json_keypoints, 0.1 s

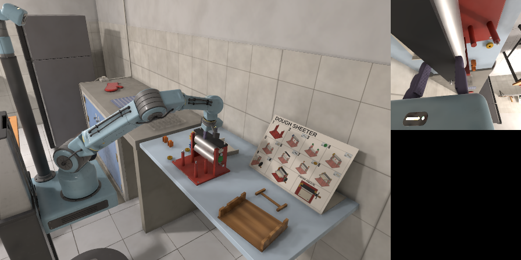R 649 -123 178, 3 26 -97, -100 1 -3, 47. Base. Camera -29 -1004 752, 51 74 -44, 82 -57 1
{"arm": {"points": [644.6, -154.3, 293.7, 682.2, -123.7, 178.9, 615.2, -123.1, 176.8]}, "base": [0.0, 0.0, 0.000]}

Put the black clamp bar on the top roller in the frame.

{"arm": {"points": [646.0, -153.9, 290.9, 679.0, -123.2, 176.0, 621.4, -122.6, 174.1]}, "base": [-0.2, 0.0, 0.000]}
